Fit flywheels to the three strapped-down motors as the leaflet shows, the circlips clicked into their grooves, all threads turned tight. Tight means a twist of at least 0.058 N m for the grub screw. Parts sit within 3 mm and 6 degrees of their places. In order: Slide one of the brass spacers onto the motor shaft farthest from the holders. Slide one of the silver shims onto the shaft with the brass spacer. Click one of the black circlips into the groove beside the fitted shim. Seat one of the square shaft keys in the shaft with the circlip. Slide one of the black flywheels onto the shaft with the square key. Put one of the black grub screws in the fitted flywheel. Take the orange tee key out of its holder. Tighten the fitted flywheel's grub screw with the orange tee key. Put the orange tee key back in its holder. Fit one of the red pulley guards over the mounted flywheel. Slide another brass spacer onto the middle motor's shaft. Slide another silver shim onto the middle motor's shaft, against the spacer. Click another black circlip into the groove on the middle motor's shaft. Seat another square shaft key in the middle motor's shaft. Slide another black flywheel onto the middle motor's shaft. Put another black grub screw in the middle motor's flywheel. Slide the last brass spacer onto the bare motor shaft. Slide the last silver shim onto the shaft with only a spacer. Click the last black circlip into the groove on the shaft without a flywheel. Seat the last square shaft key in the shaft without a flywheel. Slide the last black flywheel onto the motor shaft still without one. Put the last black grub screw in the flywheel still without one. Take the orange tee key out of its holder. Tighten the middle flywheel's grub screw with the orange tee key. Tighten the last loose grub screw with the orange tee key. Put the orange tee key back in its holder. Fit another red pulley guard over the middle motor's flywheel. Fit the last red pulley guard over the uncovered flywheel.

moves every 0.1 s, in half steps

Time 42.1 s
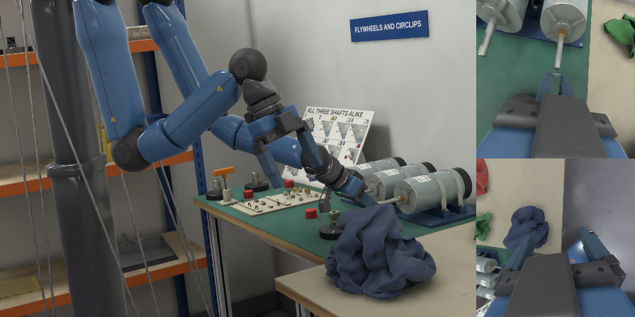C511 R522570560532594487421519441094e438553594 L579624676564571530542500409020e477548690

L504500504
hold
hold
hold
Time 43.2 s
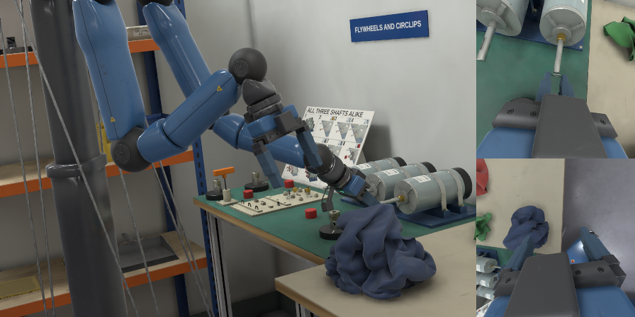C511 R522570560532594487421519441094e438553594 L581624677564571530542500409020e478548690

L510500506
L506498502
L502498500
hold
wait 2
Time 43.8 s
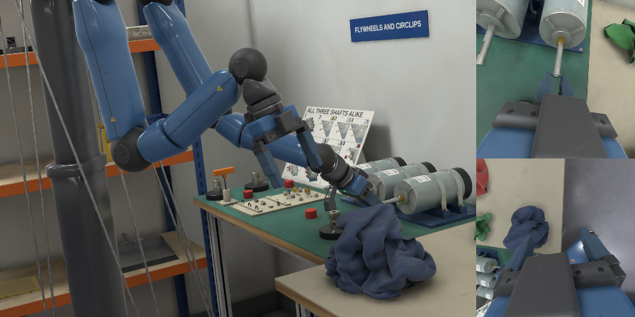C511 R522570560532594487421519441094e438553594 L583624678564571530542500409020e479547690

L520498509
L541498519
L549498522500500500504
L549498522
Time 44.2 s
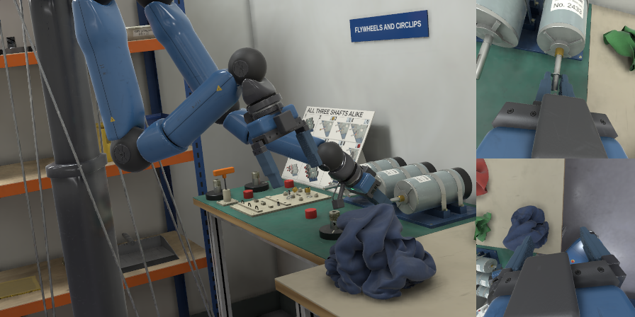C511 R522570560532594487421519441094e438553594 L590624681564571530542500409020e487544689

L543498519
L533498515
L522500509
L514500506
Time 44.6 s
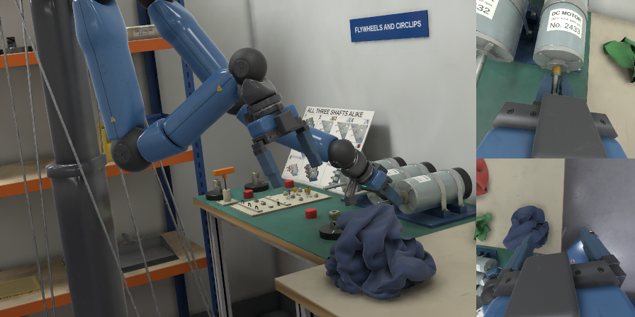C511 R522570560532594487421519441094e438553594 L597624685564571530542500409020e496539688

L506498502
hold
hold
L502498500
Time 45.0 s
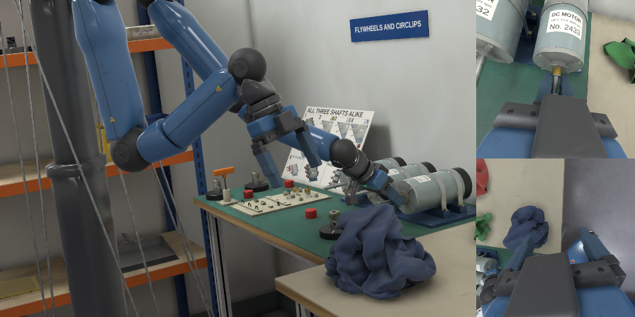C511 R522570560532594487421519441094e438553594 L598624685564571530543500410020e497539688

L500498498500500498514
hold
hold
hold
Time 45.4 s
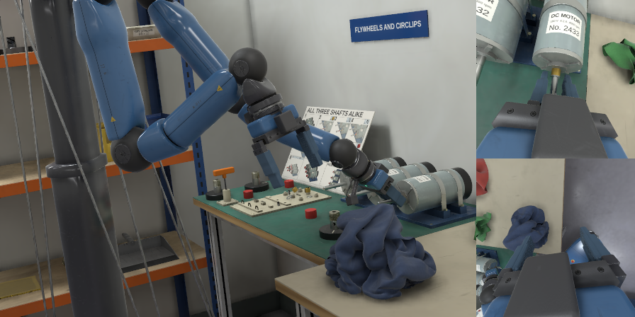C511 R522570560532594487421519441094e438553594 L598623685564570530543500410034e496539688

hold
hold
hold
L488488496
L476474491
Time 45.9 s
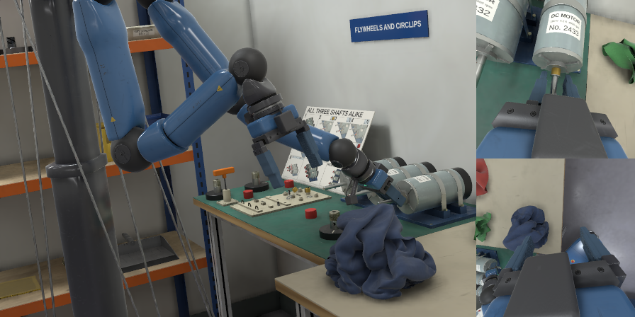C511 R522571560532594487421519441094e438553594 L597623684564571530543500410034e494540688

L466456491500494502500
L456442499498484504500
L437442528494476506500
L418450557492468508480
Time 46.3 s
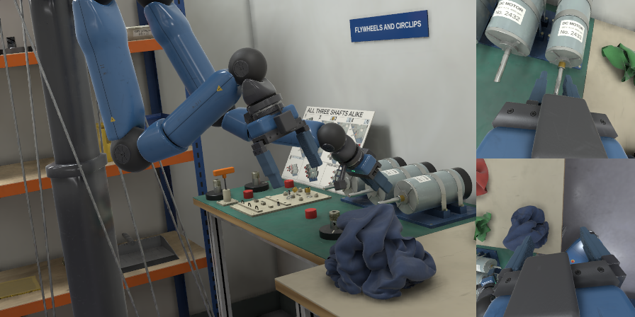C511 R522571560532594487421519441094e438553594 L586611686559573535552499415034e480548692

L409468579492460510500
L407484589490456510500
L405494593486452512500
L403500595486450512500
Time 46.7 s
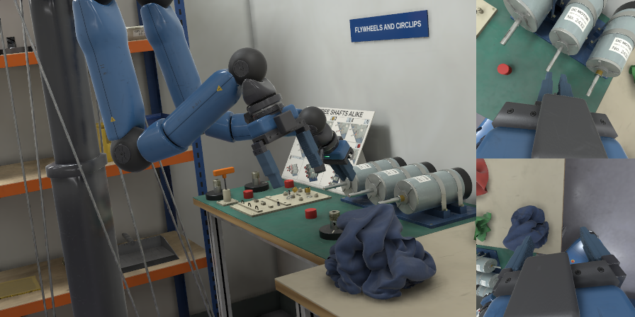C511 R522570560532594487421519441094e438553594 L566606704539581544576498435014e466552699

L405504593484450513500
L405508591480450513500
L405510591480450511500
L405512591478450509500
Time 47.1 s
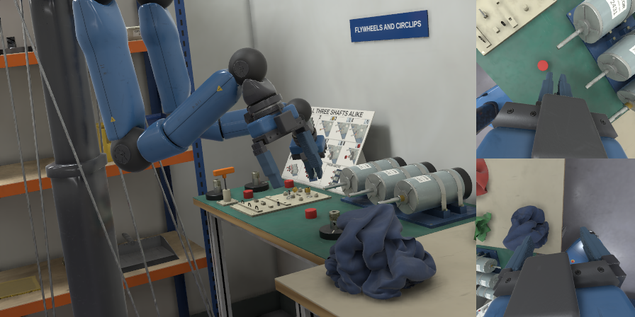C511 R522570560532594487421519441094e438553594 L545608724516590541595498468014e456553703

L407514589476450507500
L409516587476452505500
L409518585476456503500
L411520585478458501500
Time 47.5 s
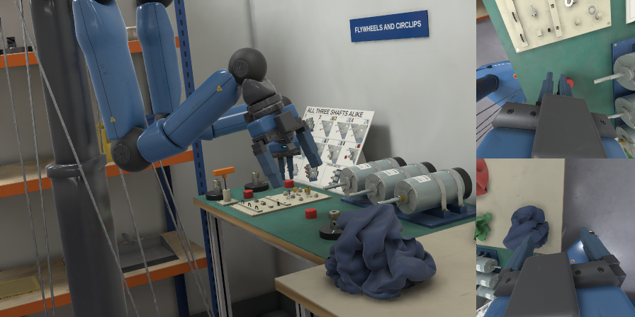C511 R522570560532594487421519441094e438553594 L524611743501597526600498503014e448554703

L413524585478462501500
L415528583478466499500
L419534583482468497500
L425540579484472497500
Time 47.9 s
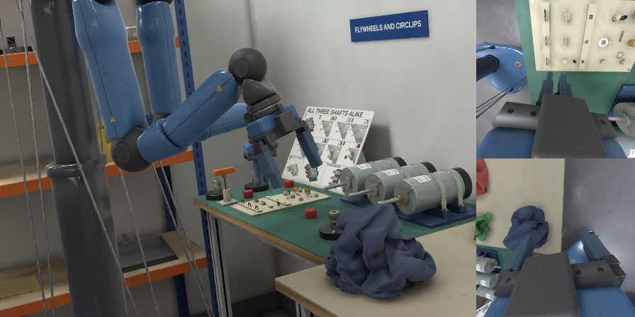C511 R522570560532594487421519441094e438553594 L506617761498600509595499530014e448554703

L438544564488480496500
L454546548492484496500
L473542527496490498500
L488532512498494500500
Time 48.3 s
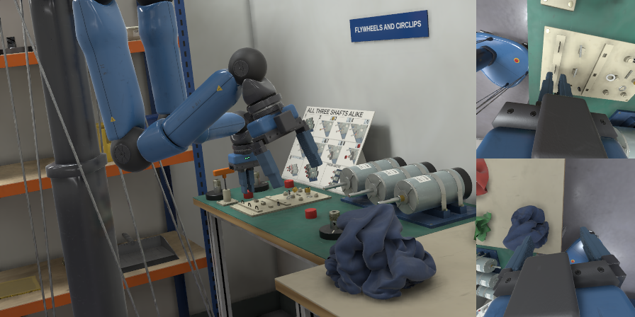C511 R522570560532594487421519441094e438553594 L496627772500600501591499541014e451554707

L496524504
L498516502
L500508500
L500506500
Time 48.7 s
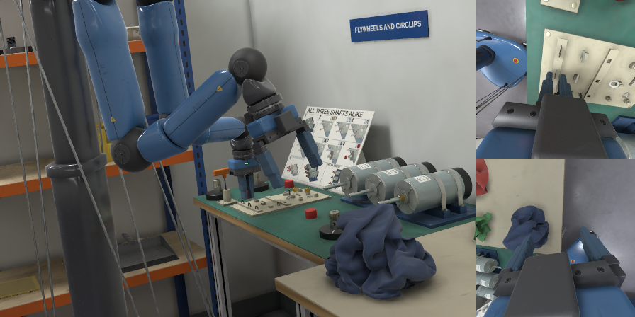C511 R522570560532594487421519441094e438553594 L495631772500600500591500543014e452554708

hold
hold
hold
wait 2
L500510500
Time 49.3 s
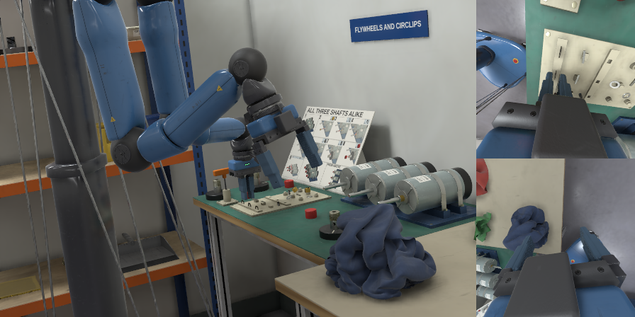C511 R522570560532594487421519441094e438553594 L495631772500600500591500543014e452554708

L500520500
L500520502
L500514502
L500506500
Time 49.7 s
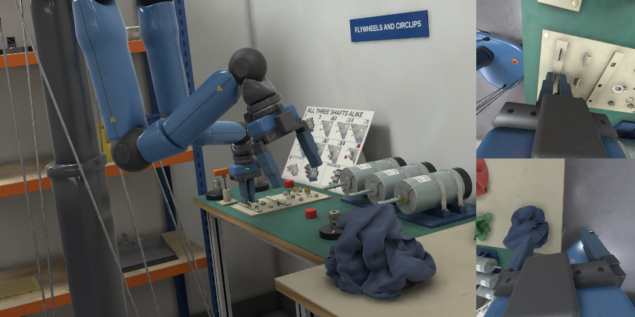C511 R522570560532594487421519441094e438553594 L495635772500600500591500543014e452553709

hold
L500500498500500500486
hold
hold
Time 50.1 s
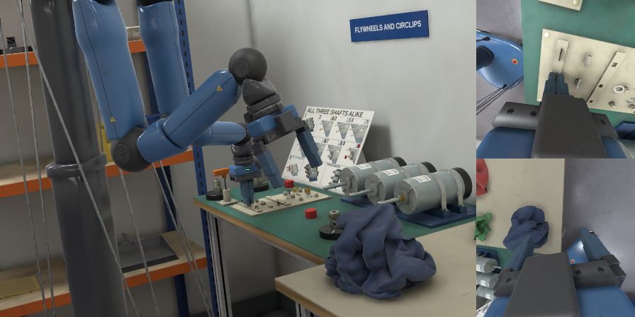C511 R522570560532594487421519441094e438553594 L495636772500600500591500543001e452553709

hold
hold
hold
R514484494498500496500 L502480500502500498500
R530468487498500492500 L510458498504500496500
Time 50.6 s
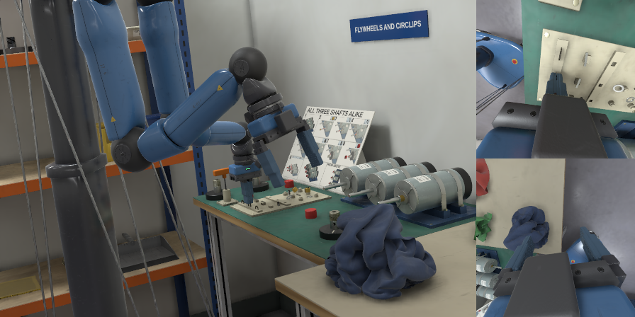C511 R524569559533593486421519441094e439553593 L495634772501600501591499543000e452554708

R538460485496500490500 L538446485508506494500
R538458485496500490500 L567442468512512490500
R530466489498500492500 L586446453510512490500
R518480491498500494500 L598450445506512490500
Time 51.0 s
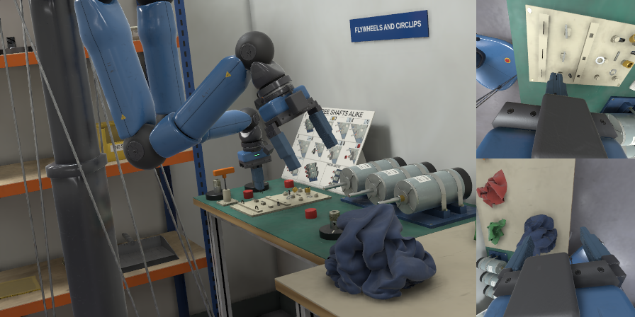C511 R531561556539591484423523441094e446552591 L509622766507599508593490536000e449554704

L602454439504512490500
R500496500 L602456437502510490500
L600458435498506492500
L600460431496502492500
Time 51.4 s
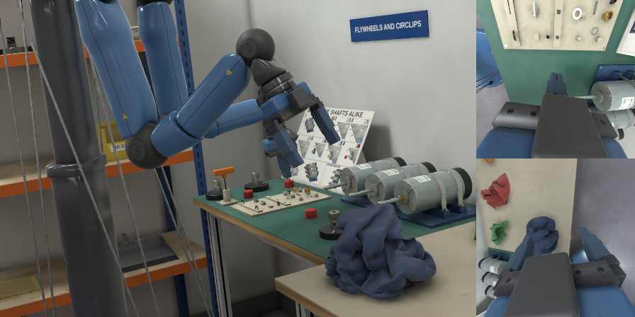C511 R532559556541590483423524440094e447552590 L531612752514599509594484529000e453554706

L600460429496500492500
L598458427496498494500
L596458425494496496500
L593458423492496496500
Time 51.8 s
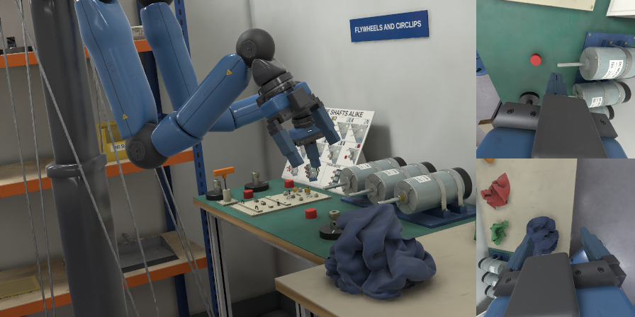C511 R532560556541590483423524440094e447552590 L552603735518598506593481531000e465552709

L591458421492494496500
L587458421494492498500
R500500500 L585456419494492502500
L583456417492494504500
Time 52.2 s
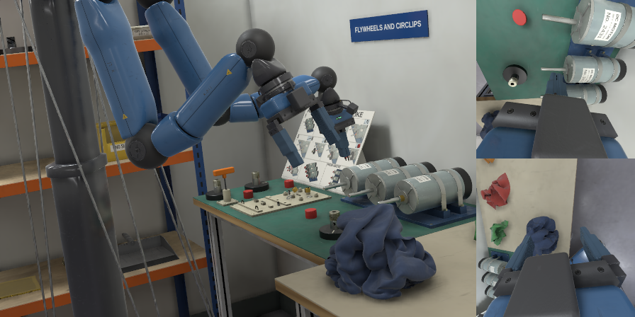C511 R532560556541590483423524440094e447552590 L572593718518598503591482537000e483547707

L581456413494494504500
L577456413494494508500
L567458420496496510500
L556462426498496512500
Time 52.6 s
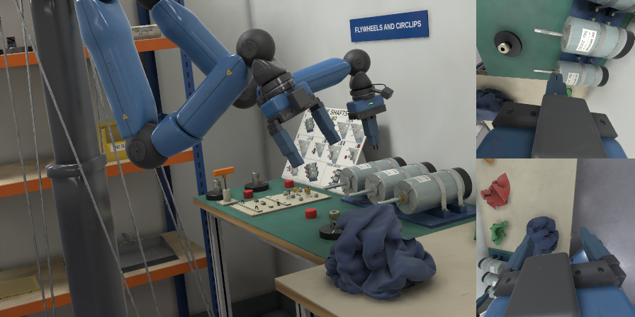C511 R532560556541590483423524440094e447552590 L589584699512599500590489542000e503536702

L540470441498498512500
L529476457498500510500
L517484471500500508500
L509490482500500506500
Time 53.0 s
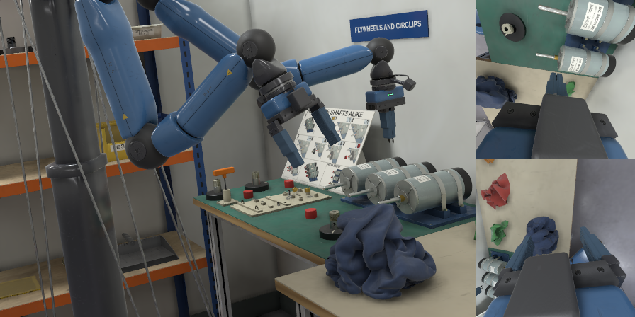C511 R532560556541590483423524440094e447552590 L596579688503600500590497543000e515525697

L506494488500502504500
L504496494500500504500
L502496496
hold
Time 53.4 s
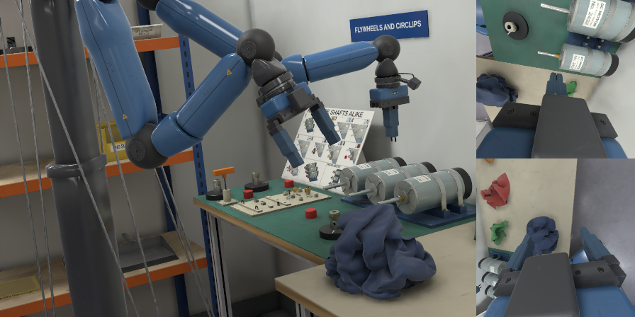C511 R532560556541590483423524440094e447552590 L597578686500600500590500543000e518522695

L500498498
hold
hold
hold
R500502500 L500502502
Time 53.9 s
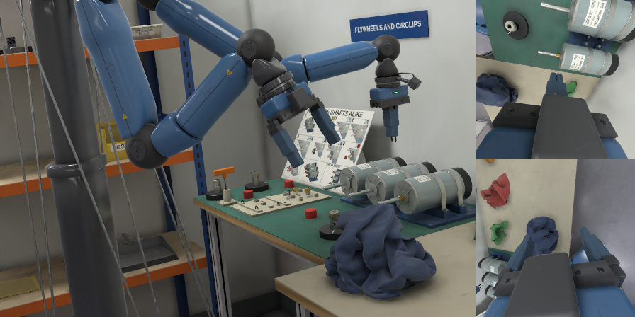C511 R532560556541590483423524440094e447552590 L597578686501600500590499543000e518522695

R500512500e500512500 L500512500e502510500
R500524500e502526500 L500524500e502526500
R500536500e500538500 L500536500e502536500
R500546500e496540502 L500546500e502538500
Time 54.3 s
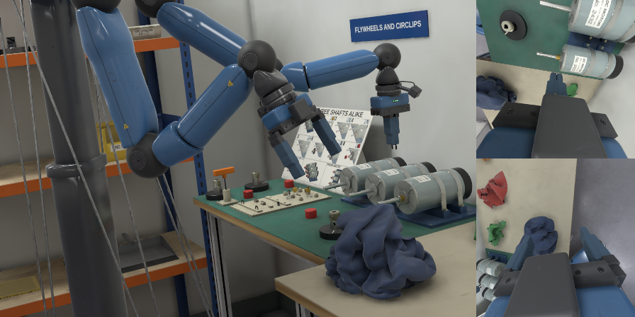C511 R532566556541590483423524440094e447557590 L597585686500600500590500543000e518526695

R500550500e494540502 L500548500e500538500
R498542500e498540500 L500542500e500538500
R498538500e500540500 L498538500e502538500
R498538500e500540500 L498538500e500538500
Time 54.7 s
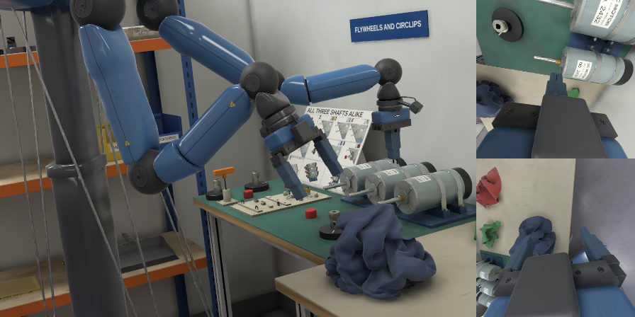C511 R532576556541590483423524440094e446566591 L597594686500600500590500543000e518535695

R500536500e502540500 L500536500e502538500
R500534500e502540498 L500536500e502538500
R500536500e502540500 L500538500e500538500
R500540500e500540500 L500540500e500538500
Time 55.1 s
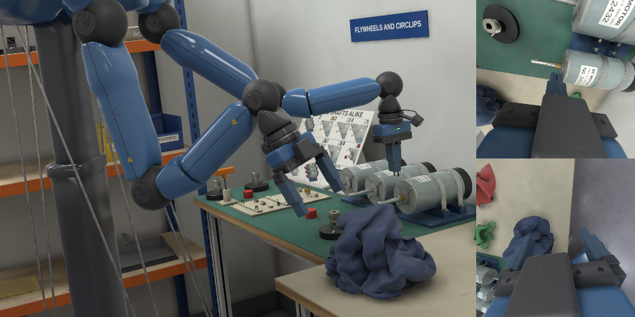C511 R532585556541590483423524440094e446574591 L597603686500600500590499543000e518544695

R500538500e500540500 L498538500e500538500
R498536502e502538500 L498534500e500538500
R498536502e500538500 L500536500e502538500
R500536500e502540500 L500536500e502538500
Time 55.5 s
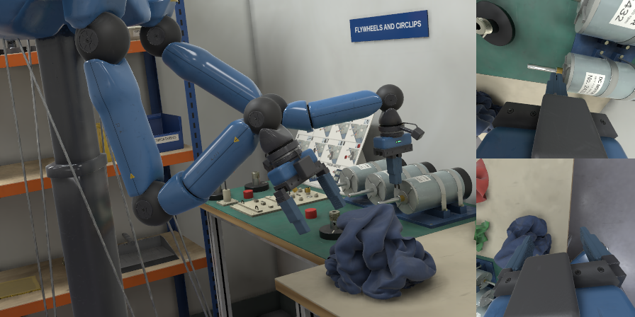C511 R532594556541590483423524440094e446583591 L597612686500600500590499543000e518553695

R500528500e508538498 L500528500e502538500
R500516500e508526498 L500516500e502526500
hold
hold
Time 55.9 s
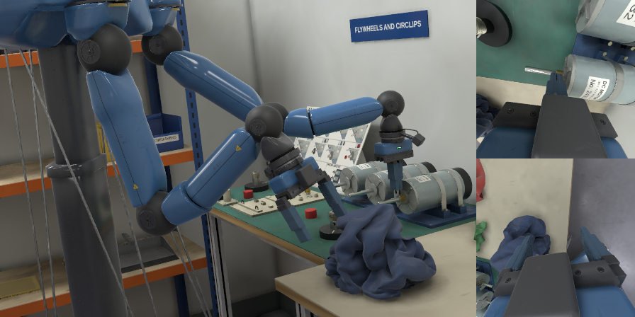C511 R532596556541590483423524440094e447589590 L598615686500600500590499543000e518558695

R498500500
hold
hold
hold
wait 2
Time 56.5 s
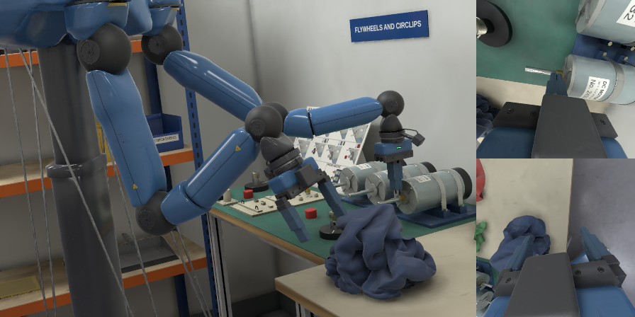C511 R532597556541590483423524440094e447589590 L598615686501600500590499543000e518558695

L498502502496502508500
L498504504493502516500
L500506502492500514500
L500508500494500508500
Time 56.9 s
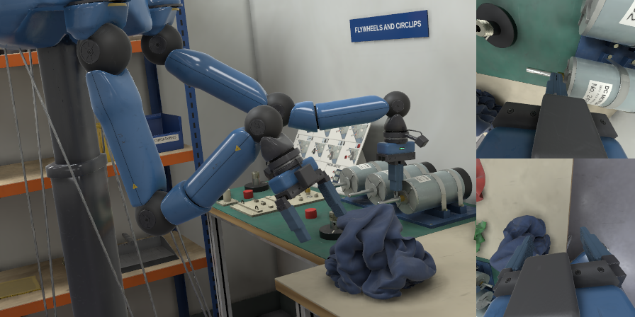C511 R532597556541590483423524440094e447589590 L597616686491600496590510542000e523552696

L502506502498500504500
L504504504
L502506502
L500510500
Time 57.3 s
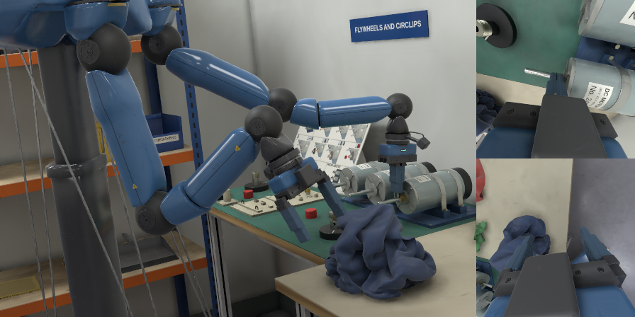C511 R532597556541590483423524440094e447589590 L598618687490599495590511542000e525549697

L500512500
L502510500
hold
hold
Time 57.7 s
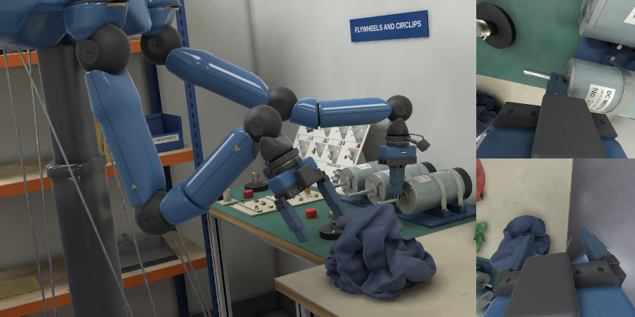C511 R532596556541590483423524440094e447589590 L598619687490599495590511542000e525549697

hold
L500500500
L500498500500500498500
L500498500502500494500
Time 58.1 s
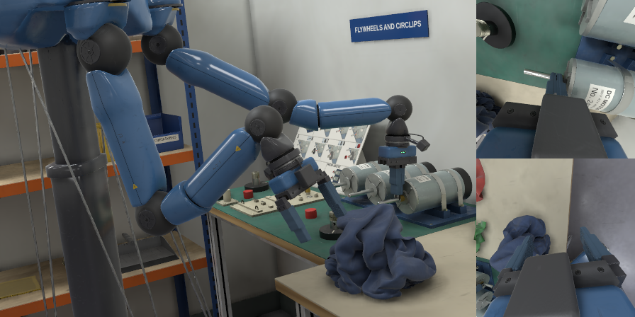C511 R532597556541590483423524440094e447589590 L598619687491599495590510542000e524550697

L500498500504500490500
hold
L500498500502500498500
L500502500
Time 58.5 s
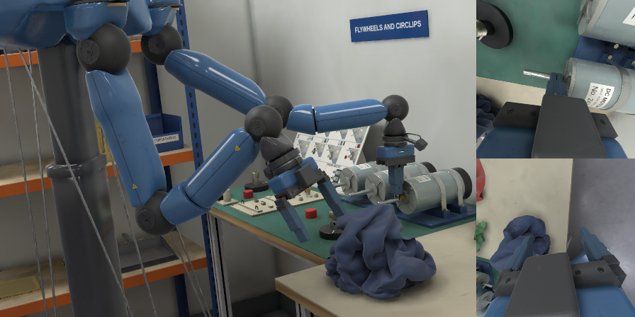C511 R532596556541590483423524440094e447589590 L598618687495600497591506542000e521554696

L500508500
hold
hold
hold
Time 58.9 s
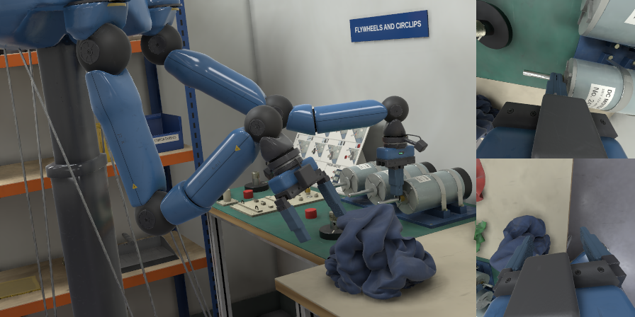C511 R532597556541590483423524440094e447589590 L598619687495600497591506542000e521554696

hold
L498500500500500500510
L498500500500500500509
hold
hold
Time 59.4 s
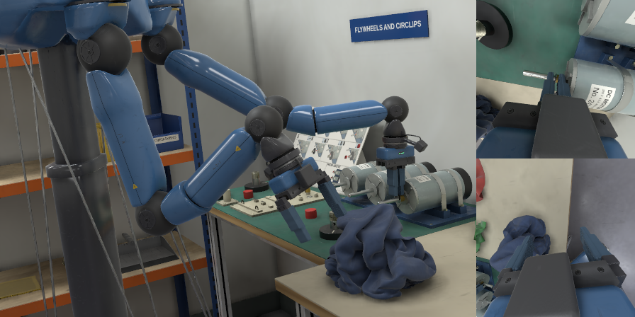C511 R532597556541590483423524440094e447589590 L597619687495600497591506542008e521554696

L500496500
L500492500502500494500
L496488498504500490500
L488492496504500494500
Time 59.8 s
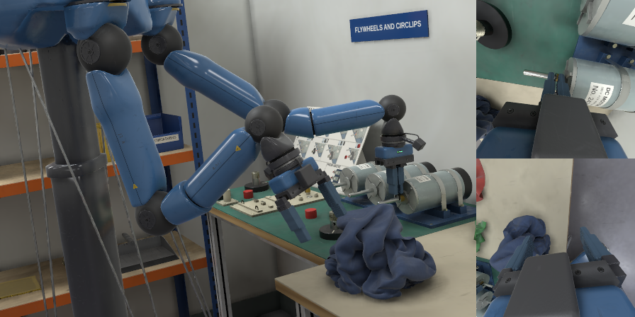C511 R532597556541590483423524440094e447589590 L597618686499600499591502542008e518558696

L486496494
L492504496
L498510498
L500514500
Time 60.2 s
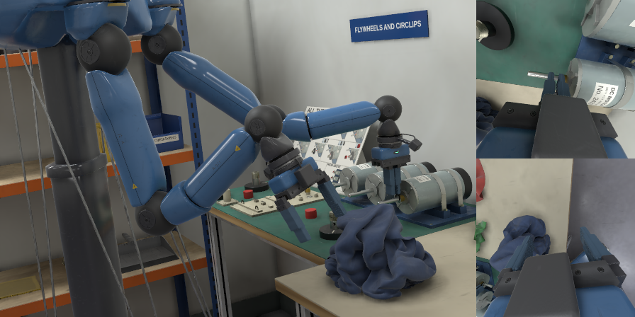C511 R532597556541590483423524440094e447589590 L595618686500600500591501542008e516560695

L500518500
L500518500
L498526502
L498526502
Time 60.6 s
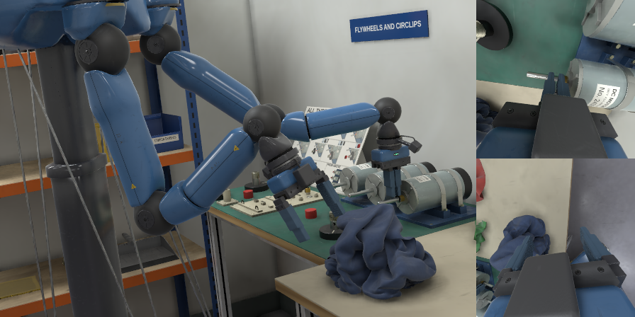C511 R531596556541590484423524440094e447589590 L595619686501600500591500542008e516560695

hold
hold
hold
L500506500
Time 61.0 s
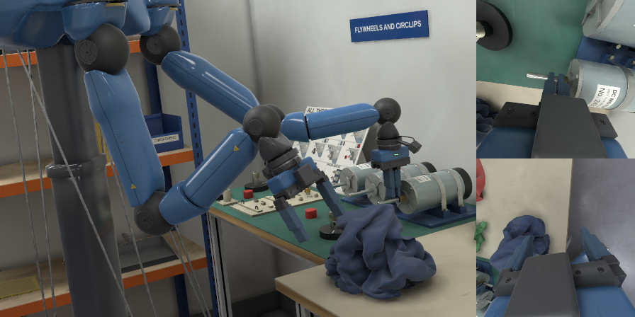C511 R531596556541590484423524440094e447589590 L595619686501600499591500542008e516560695

L500486502500500502500
L502468502500500494500
L500456506498500486500
L489456528497500476500
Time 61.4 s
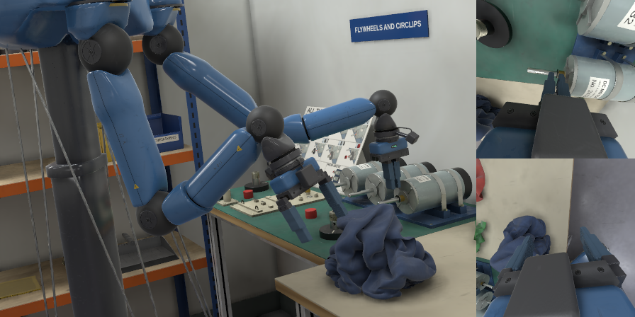C511 R532597556540590483423524440094e447589590 L596612687508600498591493542008e513563696

L478460555499500466506
L463472583501500468500
L454484606503498476500
L448492614507498484500
